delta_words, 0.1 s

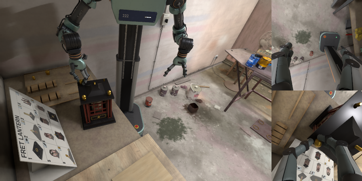R -252 574 684, 5 100 -1, 94 -5 -32, 17, tips 0 -17 145, 12 10 144, -12 23 147. L 349 614 883, 0 100 0, -99 0 -15, 126, tips 0 75 145, 12 -74 147, -12 -74 147. Base. Camera 1669, 7 67 74, 99 -11 0

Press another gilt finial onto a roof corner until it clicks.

R right 0 open 13t500495500i500516502m500498499 L right 0 B500500500
